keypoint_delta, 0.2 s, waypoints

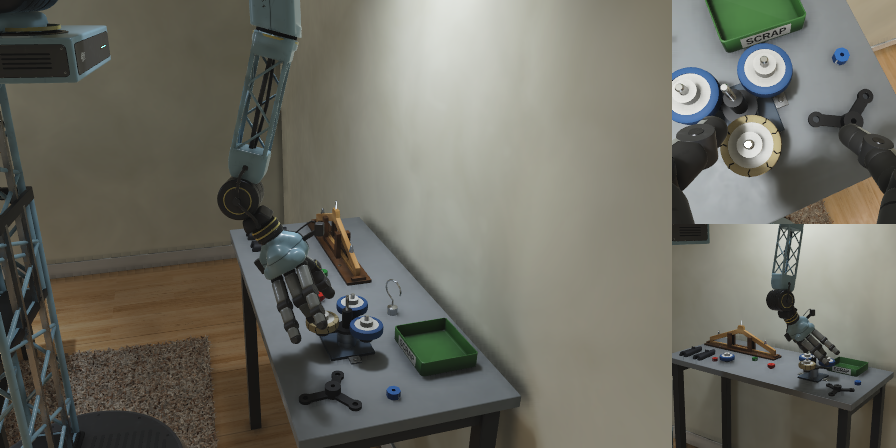R -23 608 1057, 57 81 -10, -13 -3 -99, 100, tips 0 -63 176, 30 124 157, 0 61 178, -30 125 157. Camera 743, 0 38 93, 100 -1 0

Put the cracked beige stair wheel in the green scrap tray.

R494513531498500508503499498t500499500i500500501m500500500r500499501
